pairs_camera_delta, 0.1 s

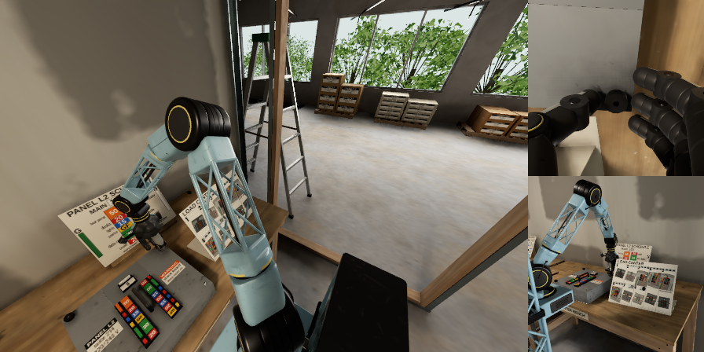R -495 317 815, 1 83 56, -85 -30 44, 32, tips 0 -29 176, 30 26 178, 0 27 178, -30 27 178. Base. Camera 835, 0 -83 -56

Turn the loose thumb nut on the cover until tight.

position x=+0 y=-1 z=+1 rotation rx=+0.0 ry=-20.7 rz=-14.1 grip=+1 thumb thumb_x=+0 thumb_y=+0 thumb_z=+0 index index_x=+0 index_y=+0 index_z=-1 middle middle_x=+0 middle_y=+0 middle_z=+0 ring ring_x=+0 ring_y=-1 ring_z=+0 | base forward=+0 left=+0 turn_left=+0.0
